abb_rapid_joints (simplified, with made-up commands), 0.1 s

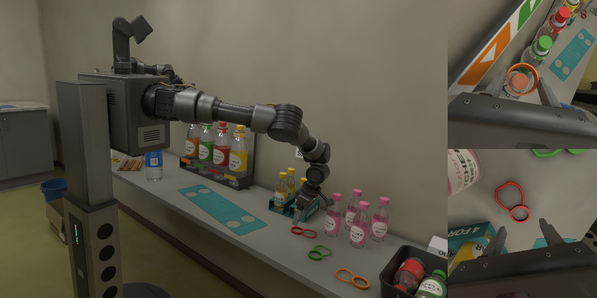R joints 83 66 -120 68 -55 24 1, 434 -594 62, -3 24 -97, -100 -9 1, 68. L joints 113 38 -119 75 -43 40 -108, 670 257 365, 19 -57 -80, -95 -32 1, 63. Torso joints 779. Base. Camera -578 -1040 629, 74 62 -27, 65 -76 4
T_ROB_R: MoveAbsJ [83.0,66.2,-119.9,68.0,-55.0,24.0,0.8], v10, fine, tool0;
T_ROB_R: g_MoveTo 68.4;
T_ROB_L: MoveAbsJ [113.0,38.4,-119.5,74.6,-43.0,39.6,-108.2], v10, fine, tool0;
T_ROB_L: g_MoveTo 62.7;
Set_torso [778.8];
Set_base [0.0,0.0,0.0];

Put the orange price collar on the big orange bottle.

T_ROB_R: MoveAbsJ [81.1,65.7,-119.5,67.2,-53.2,24.0,1.6], v80, fine, tool0;
T_ROB_L: g_MoveTo 60.3;
